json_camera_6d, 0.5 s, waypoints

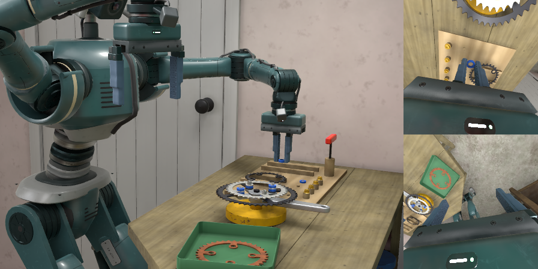R -92 -69 1003, -2 98 21, -74 13 -66, 110. L 218 63 1584, -1 98 20, -90 -10 42, 18. Base. Camera 1339, 1 -98 -20
{"right": {"position": [-0.092, -0.069, 1.003], "rotation": [0.667, 0.163, -0.727, -0.745, 0.126, -0.655], "gripper": 0.110}, "left": {"position": [0.218, 0.063, 1.584], "rotation": [-0.429, 0.178, -0.886, -0.903, -0.096, 0.418], "gripper": 0.018}, "base": [0.000, 0.000, 0.000]}

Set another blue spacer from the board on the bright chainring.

{"right": {"position": [-0.092, -0.068, 1.003], "rotation": [0.667, 0.163, -0.727, -0.745, 0.126, -0.655], "gripper": 0.110}, "left": {"position": [0.140, 0.080, 1.491], "rotation": [-0.430, 0.174, -0.886, -0.903, -0.097, 0.419], "gripper": 0.013}, "base": [0.000, 0.000, 0.000]}
